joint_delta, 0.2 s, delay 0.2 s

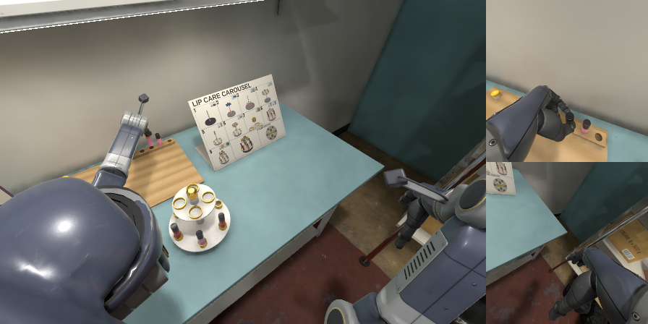R joints -32 44 20 113 -24 -115 -5, 479 -115 256, 0 0 -100, 100 0 0, 96, tips 15 -12 123, 21 106 124, 4 106 125, -13 107 122, -28 104 102. L joints 78 58 -55 52 14 -52 91, 455 780 123, 56 17 -81, 30 -96 0, 5, tips 15 -32 124, 16 -60 125, 7 -44 67, -9 -40 59, -21 -41 54. Torso joints 621. Base. Head 34 45. Camera 101 48 664, 58 39 -71, 56 -83 0

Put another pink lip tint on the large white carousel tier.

R500499500499500502501500t500500500 L597468468725681446272495t501488497i502512496m500500495r500499497l500499497 B500500500 E500500
